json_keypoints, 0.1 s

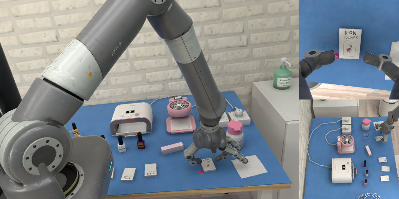R 440 380 785, -2 20 -98, 100 10 0, 49, tips 0 -37 159, 30 124 157, 0 35 162, -30 124 157. Camera 331 -398 1437, -9 90 -43, 99 3 -13
{"arm": {"points": [442.4, 355.3, 902.1, 406.0, 376.5, 784.6, 474.7, 383.2, 784.8], "thumb": [0.0, -36.9, 159.2], "index": [30.3, 124.5, 156.6], "middle": [0.0, 35.4, 161.5], "ring": [-30.3, 124.5, 156.6]}}

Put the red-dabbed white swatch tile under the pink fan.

{"arm": {"points": [443.9, 349.3, 884.9, 407.6, 370.9, 767.3, 476.7, 377.5, 767.7], "thumb": [0.0, -37.3, 159.3], "index": [30.3, 124.1, 157.2], "middle": [0.0, 35.5, 161.7], "ring": [-30.3, 124.1, 157.2]}}
